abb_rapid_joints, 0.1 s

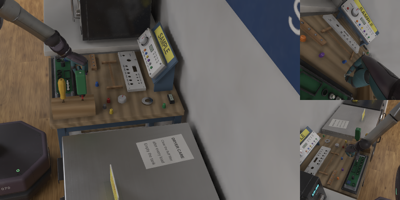R joints 72 74 43 110 25 -30 -93, 478 -236 78, -1 -18 -98, 100 -6 0, 0, tips 15 37 124, 16 56 126, 7 44 71, -10 41 63, -22 40 57. Torso joints 885. Base. Camera 345 -1742 1209, 24 72 -65, 96 -27 5
MoveAbsJ [71.9,73.8,43.2,109.9,25.3,-29.9,-93.2], vmax, fine, tool0;
g_MoveTo 0.0;
Set_thumb [15.1,36.8,124.4];
Set_index [16.0,56.0,125.9];
Set_middle [6.6,43.9,70.6];
Set_ring [-10.3,40.7,62.6];
Set_little [-21.7,40.1,56.8];
Set_torso [884.5];
Set_base [0.0,0.0,0.0];

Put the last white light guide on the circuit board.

MoveAbsJ [78.0,76.9,43.6,118.8,17.7,-36.9,-91.4], vmax, fine, tool0;
Set_thumb [15.3,39.6,123.7];
Set_index [16.7,52.5,125.7];
Set_middle [6.6,43.8,70.5];
Set_ring [-10.5,40.9,62.5];
Set_little [-21.3,39.6,57.2];
Set_torso [885.4];
